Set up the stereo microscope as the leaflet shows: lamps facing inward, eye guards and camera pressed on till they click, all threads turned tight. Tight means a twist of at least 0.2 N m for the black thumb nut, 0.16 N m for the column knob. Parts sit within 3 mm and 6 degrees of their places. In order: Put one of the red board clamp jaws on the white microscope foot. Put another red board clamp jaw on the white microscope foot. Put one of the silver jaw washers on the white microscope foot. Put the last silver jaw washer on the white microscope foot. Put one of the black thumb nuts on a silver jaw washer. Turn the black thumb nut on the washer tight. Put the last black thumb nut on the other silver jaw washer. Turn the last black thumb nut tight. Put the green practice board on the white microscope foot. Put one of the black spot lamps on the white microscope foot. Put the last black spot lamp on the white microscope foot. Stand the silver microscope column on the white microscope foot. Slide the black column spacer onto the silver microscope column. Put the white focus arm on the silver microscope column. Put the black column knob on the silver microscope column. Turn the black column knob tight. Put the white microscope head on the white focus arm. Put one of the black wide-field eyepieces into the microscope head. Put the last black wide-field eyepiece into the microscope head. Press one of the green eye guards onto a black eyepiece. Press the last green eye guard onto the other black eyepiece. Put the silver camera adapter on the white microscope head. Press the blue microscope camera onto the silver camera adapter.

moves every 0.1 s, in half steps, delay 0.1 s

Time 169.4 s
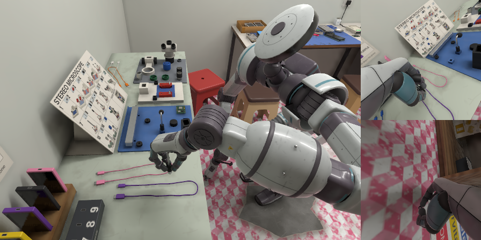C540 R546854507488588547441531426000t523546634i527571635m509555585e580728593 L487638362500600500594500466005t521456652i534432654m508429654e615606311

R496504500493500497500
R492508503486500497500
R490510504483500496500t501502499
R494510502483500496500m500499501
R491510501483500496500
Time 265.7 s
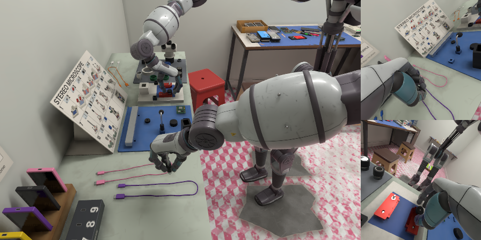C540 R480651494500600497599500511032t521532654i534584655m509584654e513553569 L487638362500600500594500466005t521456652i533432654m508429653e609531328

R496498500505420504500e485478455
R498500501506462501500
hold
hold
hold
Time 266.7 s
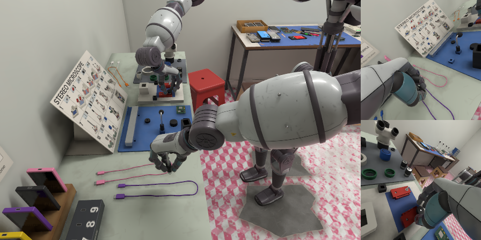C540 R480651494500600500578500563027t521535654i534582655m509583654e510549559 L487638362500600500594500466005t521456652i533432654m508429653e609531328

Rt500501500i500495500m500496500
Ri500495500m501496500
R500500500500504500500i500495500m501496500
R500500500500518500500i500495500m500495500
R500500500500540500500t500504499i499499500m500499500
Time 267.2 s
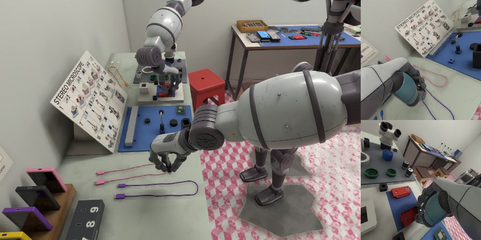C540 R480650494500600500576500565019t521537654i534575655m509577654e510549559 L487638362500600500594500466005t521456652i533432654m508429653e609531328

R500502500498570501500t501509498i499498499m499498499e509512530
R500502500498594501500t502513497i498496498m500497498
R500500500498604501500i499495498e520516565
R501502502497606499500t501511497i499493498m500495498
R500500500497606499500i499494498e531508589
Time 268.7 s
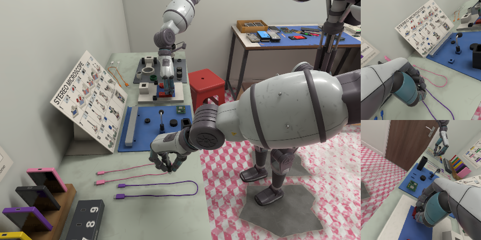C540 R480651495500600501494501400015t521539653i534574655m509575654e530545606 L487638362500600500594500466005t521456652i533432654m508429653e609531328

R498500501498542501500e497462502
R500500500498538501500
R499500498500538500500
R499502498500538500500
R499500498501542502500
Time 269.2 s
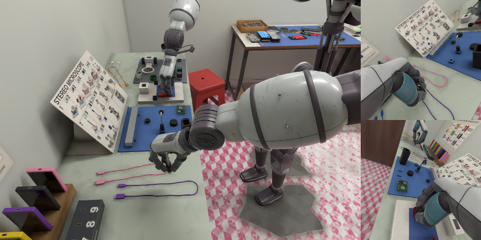C540 R480651494501600500453500412015t521539653i534574654m509575654e531540608 L487638362500600500594500466005t521456652i533432654m508429653e609531328

R500500500501550502500
R500500500501560502500e515546509
R497500499499564503500
R497500499499574503500
R497500499501588502500e490548469
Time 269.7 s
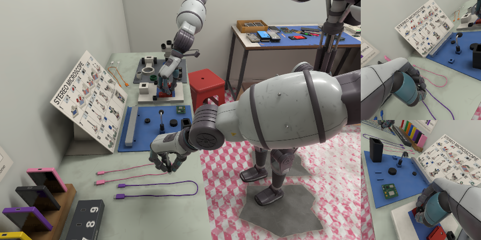C540 R480651494500600500420500440015t521539653i534574654m509575654e534549610 L487638362500600500594500466005t521456652i533432654m508429653e609531328

R497502499501598502500
R497500499503604501500e469552429
R497500499503608501500
R497500499504608500500e463552405
R500502500504608500500
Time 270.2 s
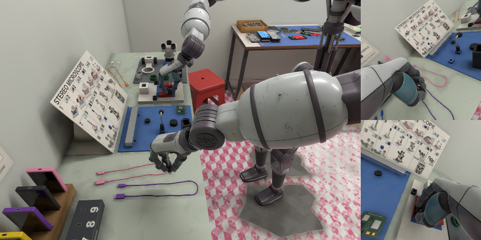C540 R480651494500600498406501534015t520538653i534573654m509574654e528566593 L487638361500600500594500466005t521456652i533432654m508429653e609531328

R500500500504606500500e474554403
R500500500506580498500
R500500500506538498500t504513497i499496499
hold
R501500502
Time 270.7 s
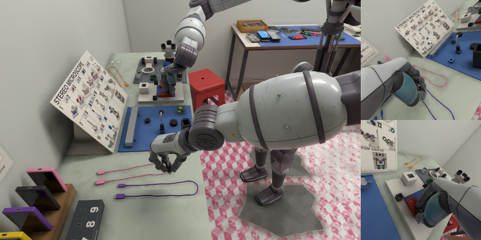C540 R480651494499600499446500584015t520538653i534573654m509575654e525574579 L487638361500600500594500466005t521456652i533432654m508429653e609531328

Rt504512497m500497498
R500500500501504497500t501506499i500498499m500498499 Li498513495
R498500501501510497500t499500500i500499500m500501500
Rt499499500i500501500
R501500502502504499500m500501500
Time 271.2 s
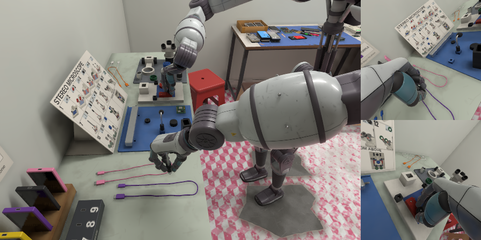C540 R480651494499600500449500586017t520537654i534573654m509575654e524575578 L487638362500600500594500466005t521456652i534433654m509429654e609531328

R503502501502492499500t501500500i500502500m500501500
R502502499502476499500t501499500i500502500m500502500
R500500500499448498500t501496499i500506500m500505500e504468540
R501500502499418498500t501494499i500508500m500507500
R502498503500398500500t501497500i500507500m500506500e520444587
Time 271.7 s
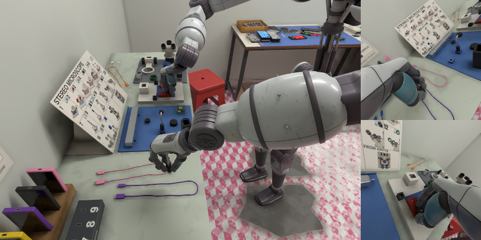C540 R479651494500600501429500570025t520534653i534578655m509580654e525569585 L487638361500600500594500466005t521456652i534433654m509429654e609531328

R504502502498392501500m500503500
R501500502497392499500t501501500e534444594
R501498502496392498500
R501498502496398498500e533446574
R502500503496406498500
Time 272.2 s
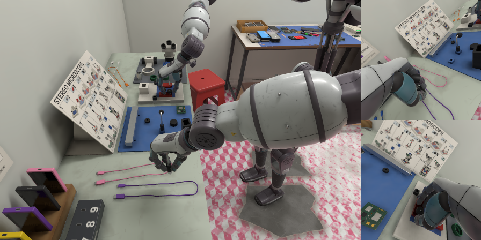C540 R480651494500600502401500490031t521532653i534584655m509584654e531558603 L487638362500600500594500466005t521456652i534433654m509429654e609531328

R501500502496416498500
R498498501494428499500e505454518
R498498501496440498500
R498498501497446499500
R501502502499448498500
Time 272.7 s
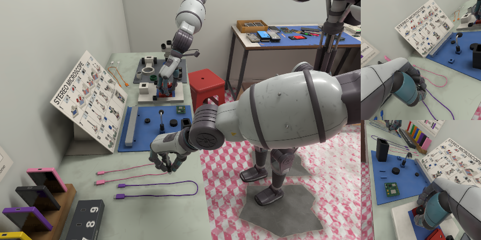C540 R480651494499600501436500423031t521532653i534584655m509584654e533544610 L487638362500600500594500466005t521456652i534433654m509429654e609531328

R498500501499454498500
R496498500499462498500e474452474
R498500501499464498500
R498498501499464498500e494502490
R499498498501464497500e506534501
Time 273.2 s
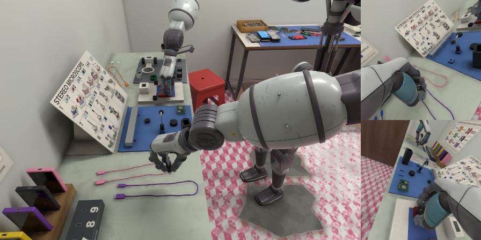C540 R480651495499600500467500406031t521532653i534584655m509584654e528535605 L487638362500600500594500466005t521456652i534433654m509429654e609531328

R500500500501460497500e509556504
R500502500499448498500e507564496
R500500500499440498500
R499498498500432500500
R499500498502418499500
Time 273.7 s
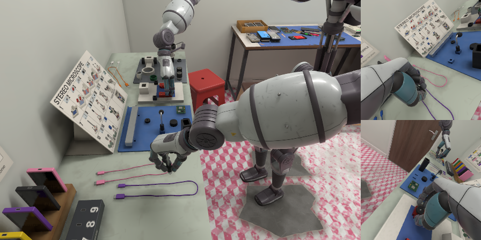C540 R480650495499600500516500401031t521532653i534584655m509584654e528549602 L487638362500600500594500466005t521456652i534433654m509429654e609531328

R499502498502402499500e458524420
R499500498502394499500
R498498497502394499500e450506396
R499502498504394500500
R497500499506392501500e458494397
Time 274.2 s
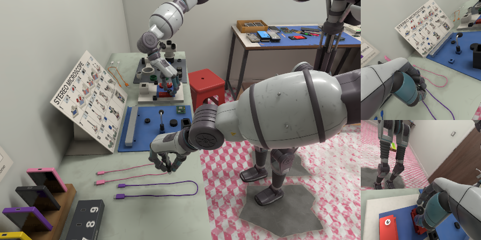C540 R480651494499600498587499451031t521532653i534584655m509584654e518554580 L487638362500600500594500466005t521456652i534433654m509429654e609531328

R500500500506392501500
R497498499506392501500e470482412
R497500499506392501500
R497498499507400503500e481474441
R500500500507436503500 Lt503477491i497513494
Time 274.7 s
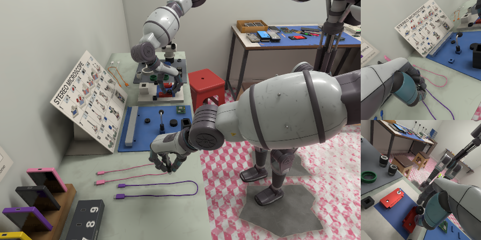C540 R480651494501600497593500537031t521532653i534584655m509584654e512551564 L487638362500600500594500466005t521456652i534433654m509429654e609531328

R498498501504476502500
hold
hold
hold
hold
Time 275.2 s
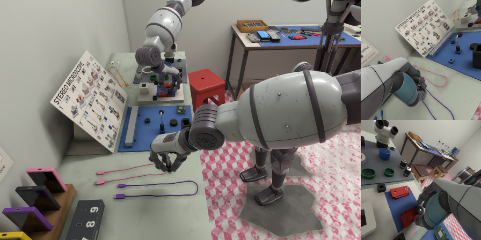C540 R480651494500600499579500562031t521532653i534584655m509584654e511549559 L487638362500600500594500466005t521456652i534433654m509429653e609531328

R499498498501494502500t500503500i500497500m500497500
R498500501500488500500t500505500i500495500m500496500
Ri500495500m500496500
Rt500504500i500495500m500496500
Rt500504500i500495500m500496500
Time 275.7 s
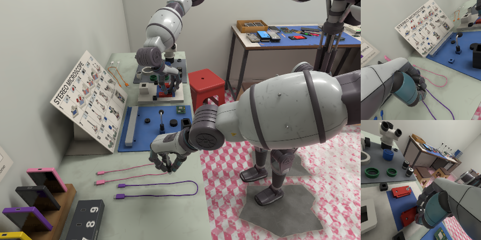C540 R480651494500600500575500566022t521537653i534579655m509580654e510549559 L487638362500600500594500466005t521456652i534433654m509429653e609531328

R500498500501502502500t500499500i500495500m500496500
R500500500501516502500i500495500m500495500
R500500500500538500500t500501500i500499500m500499500
R500500500499568498500t501507499i499498499m500499499e508514528
R500502500497592499500t501511498i499496498m500497498
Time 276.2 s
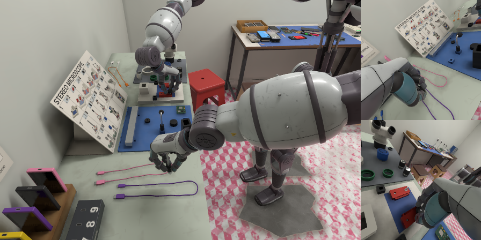C540 R480651494500600500587500550018t521537653i534574655m509576655e511551562 L487638362500600500594500466005t521456652i534433654m509429653e609531328

R500502500498604501500t501511497i499495498m500496498e519514564
R500500500498606501500t501511497i499494498
R500500500497608499500t501510497e533508588
R501500502497608499500m499496498
R500500500497606499500e544498602
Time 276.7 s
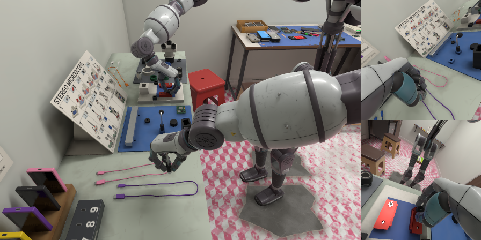C540 R480651494499600501595501468015t521540653i534574654m509576654e516553577 L487638362500600500594500466005t521456652i534433654m509429653e609531328

R500500500496606500500
R500500500496604500500e547484596
R500498500497598502500 Lt504477492
R499498498495582503500
R499500498495564503500e525474543
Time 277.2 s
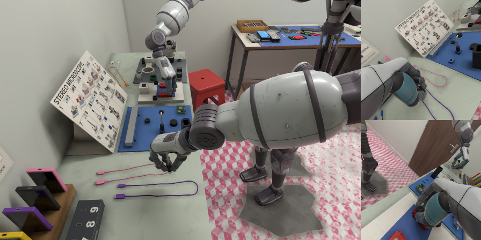C540 R480651495500600502521502402015t521540653i534574654m508575653e529549603 L487638362500600500594500466005t521456652i534433654m509429653e609531328

R499500498497554502500
R499500498498550501500e502458515
R499500498498546501500
R497500499499542503500i498494498m500498500e495460503
R500500500499540503500
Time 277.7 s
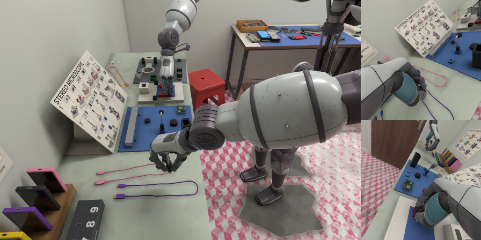C540 R480651495500600500474500404015t522539653i534574654m508575653e530539607 L487638362500600500594500466005t521456652i534433654m509429653e609531328

R500500500500538500500
R499500498500538500500
R499500498500540500500e517530515
R499500498501550502500t500509498
R497500499501558502500t500511497
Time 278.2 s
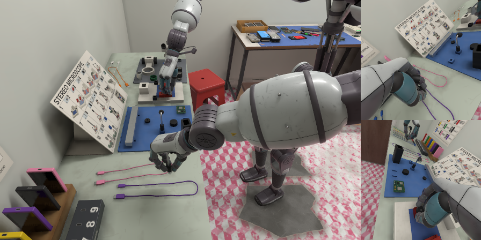C540 R480651494501600500444501417015t521539653i534574654m508575654e532542609 L487638362500600500594500466005t521456652i534433654m509429653e609531328

R498500501499564503500t501511497
R498500501499574503500e502544489
R497500499501586502500
R497500499501596502500e478548450
R497500499501604502500
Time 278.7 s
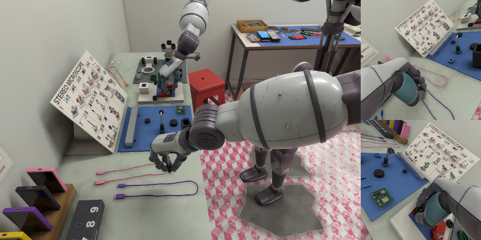C540 R480651494500600500406500466015t521539653i534574654m508575654e534555608 L487638362500600500594500466005t521456652i534433654m509429653e609531328

R497500499503606501500e463552417
R498500501504606500500
R498500501504606500500e466554403
R498500501504608500500 Lt504476491
R500500500504584500500e484542423
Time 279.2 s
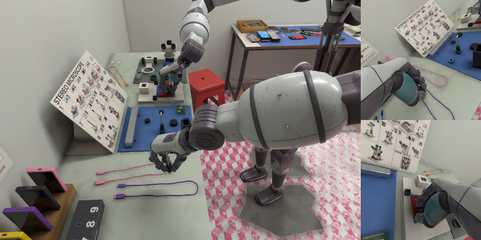C540 R480651494499600498424501565015t520538653i533573654m508575654e525572584 L487638361500600500594500466005t521456652i534433654m509429653e609531328

R500500500506542498500
hold
hold
hold
R501500502499506498500t501506499i500498500m500499500
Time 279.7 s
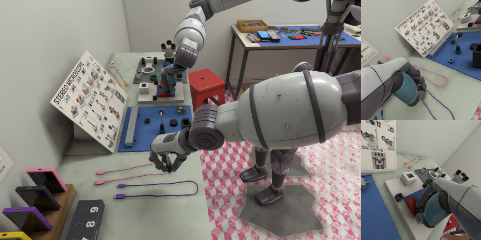C540 R480651494499600500446499584015t520538653i533573654m508575654e524574578 L487638362500600500594500466005t521456652i534433654m509429653e609531328

R501500502499510498500t499500500i500499500m500501500
R501500502501508497500t500499500i500501500
R501500502502500499500m500501500
R501500502502484499500t501500500i500502500m500501500
R503500501500466500500t501500500m500502500
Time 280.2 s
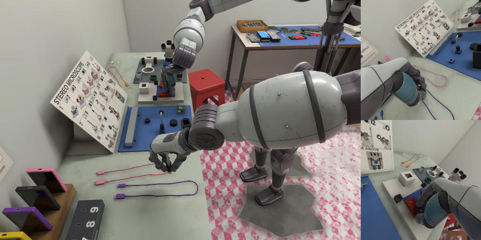C540 R480651494499600500450500587019t519536653i534574654m508576654e524575577 L487638362500600500594500466005t521456652i534433654m509429653e609531328

R500500500499436498500t500496500i500506500m500505500e506464551
R501502502499408498500t501495500i500508500m500506500
R501500502500394500500t501496500e522442590
R504500502498392501500t501499500m501503500
R503498501497392499500e536444593
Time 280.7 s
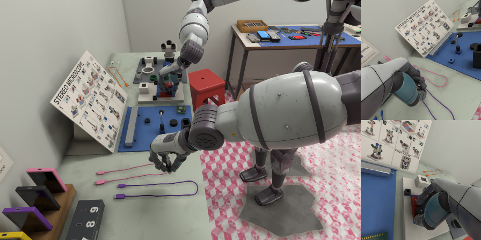C540 R480651494500600501409499540030t520532653i534582654m508582654e527566591 L487638362500600500594500466005t521456652i534433654m509429653e609531328

R501498502496392498500
R501498502496400498500e530446566
R501498502496408498500
R500498500496420498500
R498500501496434498500e500456514
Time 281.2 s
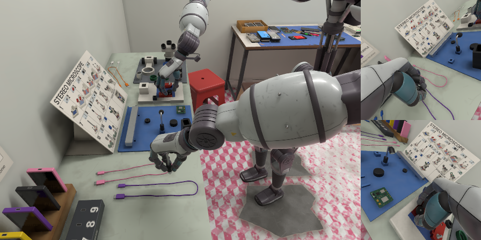C540 R480651494500600502413501451031t521532653i534583655m509584654e534552609 L487638362500600500594500466005t521456652i534433654m509429653e609531328

R500500500496442498500
R500498500497446499500
R498500501497450499500e476446482
R498498501497456499500
R497498499499462498500
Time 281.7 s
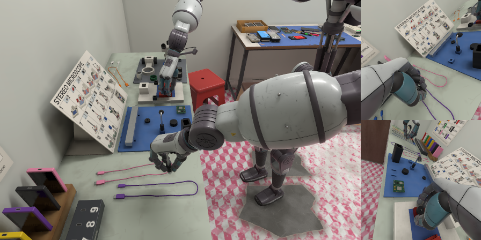C540 R480651494499600501450500413031t521532653i534583655m509584654e531541608 L487638362500600500594500466005t521456652i534433654m509429653e609531328

R497500499501464497500e486486483
R497500499501464497500e500518496
R500500500499462498500e507540503
R501500502499454498500e511558502
R500500500500444500500
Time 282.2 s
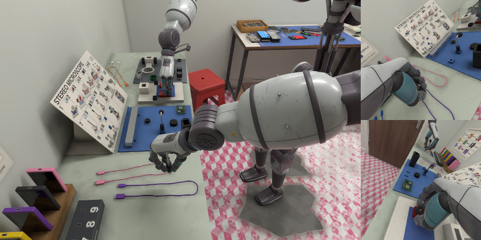C540 R480651494499600501483500401031t521532653i534583655m509584654e529540605 L487638362500600500594500466005t521456652i534433654m509429653e609531328

R499498498500438500500
R499500498499428498500
R499502498501412497500
R499502498502398499500e455524415
R499500498503394501500
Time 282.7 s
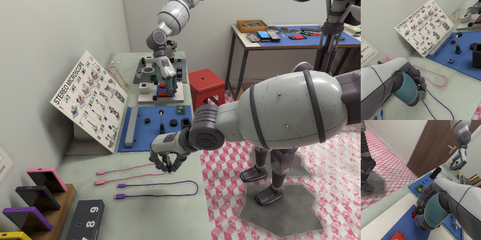C540 R480651494499600499553499415031t521532653i534583655m509584654e524553593 L487638362500600500594500466005t521456652i534433654m509429653e609531328

R497500499503392501500e452504395 Lt505476491
R499500498504392500500
R499498498506392501500e460490397
R500502500506394501500
R497498499506394501500e471480417
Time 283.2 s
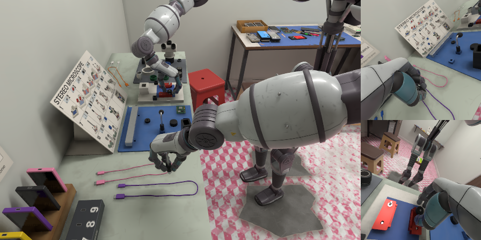C540 R480651494500600497599500487031t521532653i534583655m509584654e515553573 L487638362500600500594500466005t522456652i534433654m509429653e609531328

R497500499507392503500
R497498499505412504500
R498500501504454502500
R497498502504486502500
hold
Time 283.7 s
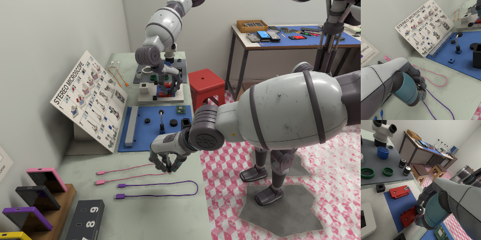C540 R480651494501600498579501561031t521532653i534583655m509584654e511550560 L487638361500600500594500466005t522456652i534433654m509429653e609531328

hold
hold
R500500500500494500500t501502500i500499500m500499500e497492495
R500500500500488500500t501506500i500495500m500496500
hold
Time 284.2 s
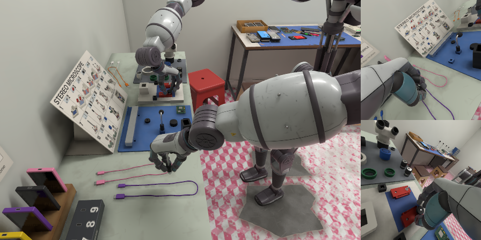C540 R480651494500600499578500563031t521532653i534583655m509583654e511549559 L487638362500600500594500466005t522456652i534433654m509429653e609531328

Rt500505500i500495500m500496500
Rt500504500i500495500m500496500
R498500501500502500500t500499500i500495500m500496500
R501500502500516500500i500495500m500496500
R501500502500538500500t500503499i500499499m499500500
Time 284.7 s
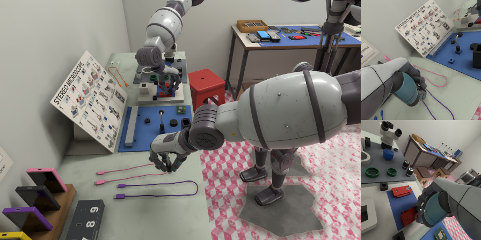C540 R480651494500600500576500565019t521537653i534575655m509577654e511549559 L487638362500600500594500466005t522456652i534433654m509429653e609531328

R500502500500568500500t501508498i499498499m500499499e509514525
R500502500500592500500t501510498i499497499m500498499
R500500500500604500500i499496499e519516564
R501500502497606499500t501509498i499494498m500497499
R501500502497606499500t501510497m500496498e532508591
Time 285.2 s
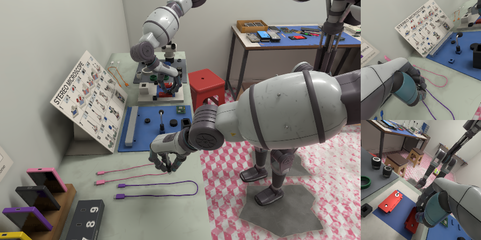C540 R480651494499600501600501506016t521539653i534575655m509576654e513552568 L487638362500600500594500466005t522456652i534433654m509429653e609531328

R500500500497608499500t501511497
R502500499496608500500e544496602
R502500499496606500500
R500500500497602502500e548484593
R500500500497598502500
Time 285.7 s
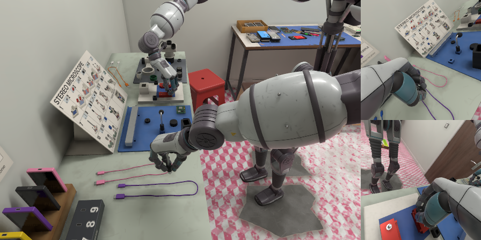C540 R480651495500600502553501415015t521540653i534575654m509576653e525552596 L487638362500600500594500466005t522456652i534433654m509429653e609531328

R500498500495582503500
R499500498495564503500e522474543
R499500498497554502500
R499500498498550501500e502458515
R499500498498546501500
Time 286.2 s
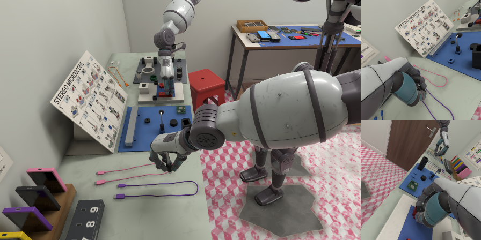C540 R480651495500600501490501401015t522540653i534575654m509576653e530544606 L487638362500600500594500466005t522456652i534433654m509429653e609531328

R499500498498542501500e495460503
R499500498498540501500
R499500498500538500500
R499500498501538502500
R499500498501540502500
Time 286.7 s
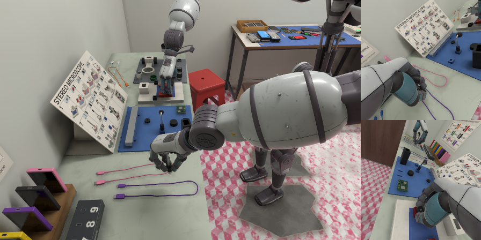C540 R480651495501600500457500410015t521539653i534574654m509576653e530539608 L487638362500600500594500466005t522456652i534433654m509429653e609531328

R499500498501550502500e519542514
R497500499501558502500
R497500499499562503500
R497500499499574503500e504548488
R497500499501588502500
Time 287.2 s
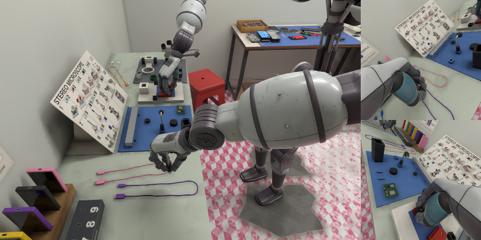C540 R480651494501600500421501439015t520539653i534574654m509576653e534550610 L487638362500600500594500466005t522456652i534433654m509429653e609531328

R497500499504598502500t504511498m499496499
R497500499504604502500e468554431
R497500499504606502500
R497500502504608502500e464554407
R498502501504608500500t508513497
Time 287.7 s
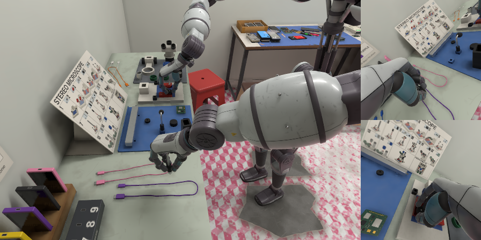C540 R480651494500600498405501531016t517538653i534574654m509576654e528566593 L487638361500600500594500466005t522456652i534433654m509429653e609531328

R498502501504608500500e475558402
R500502500506584498500
R501502502506544498500
hold
R500500504
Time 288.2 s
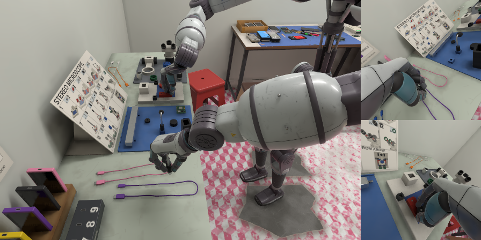C540 R480651494499600499445501584015t519540653i534572654m509577654e525575579 L487638361500600500594500466005t522456652i534433654m509429653e609531328

hold
R499502503502504499500t504506499i499499500m500497499
R500502504502510499500t499500500i499500500m500500501
R500500504502510499500t500499500i500501500m500501500
hold
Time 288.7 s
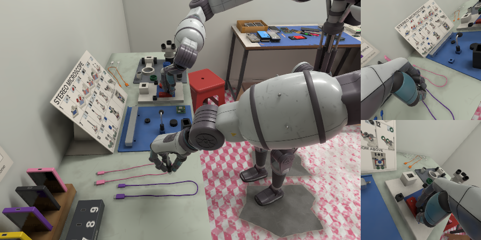C540 R480651494499600500449500586017t517538653i534573654m509577655e525575578 L487638361500600500594500466005t522456652i534433654m509429653e609531328

R502502503502494499500t502500500i500502500m500501500
R503502501502478499500t502500500m500502500
R501502502500452500500t502496500i500506500m500505500e502470537
R500500500500422500500t503494499i500509500m500506500
R499498503500402500500t503496499i500509500
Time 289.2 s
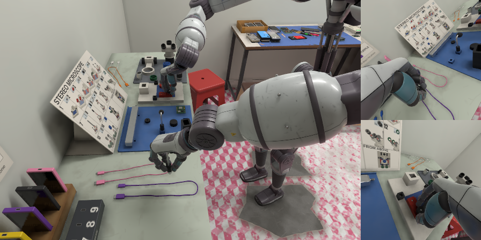C540 R480651494500600500435499576022t518536653i534576654m509580654e525573581 L487638362500600500594500466005t522456652i534433654m509429653e609531328

R502498503499394498500t502498500i500504501m500502500e528444592
R501498502497392499500t501500500
R501498502497394499500e536442586
R501500502497398499500t500501500
R500498500494402499500
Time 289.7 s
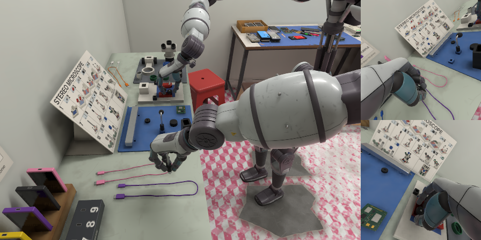C540 R480651494500600502400500493032t521532653i534584655m509584654e531559602 L487638362500600500594500466005t522456652i534433654m509429653e609531328

R501500502496410498500e516448540
R499498503496424498500
R497496499496438498500
R498500501496444498500
R497498502497456499500e482454490
